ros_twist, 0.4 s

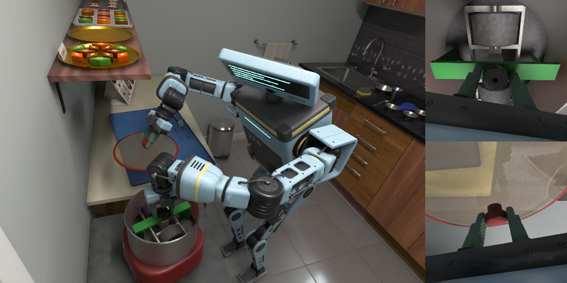R 567 -175 248, 57 7 -82, -12 99 0, 34. L 601 92 138, 0 0 -100, -99 11 0, 47. Base. Camera 804 648 870, -45 -68 -58, -86 49 10

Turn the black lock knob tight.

right_twist: {linear: {x: 0.000, y: 0.000, z: 0.000}, angular: {x: 0.00, y: 0.00, z: 0.00}}
right_gripper: {position: 0.026}
left_twist: {linear: {x: 0.000, y: 0.000, z: -0.002}, angular: {x: 0.00, y: 0.00, z: 0.78}}
left_gripper: {position: 0.047}
cmd_vel: {linear: {x: 0.000, y: 0.000}, angular: {z: 0.000}}
